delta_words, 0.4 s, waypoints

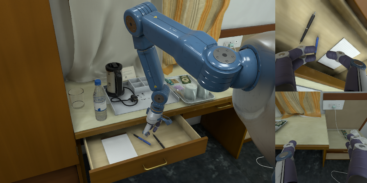R 826 548 1105, -35 36 87, 92 -4 39, 126, tips 0 -75 146, 12 74 147, -12 74 147. L 60 719 815, -16 98 9, -56 -2 -83, 23, tips 0 20 129, 12 -20 131, -12 -19 130. Camera 1384, 0 51 86, 100 0 0

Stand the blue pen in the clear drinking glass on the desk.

R left 1 tipaway 0t500500500i500500500m500500500 L left 11 down 14 away 26 tipnear 2 cw 7 tipright 4 open 1t500500500i500500500m500499500
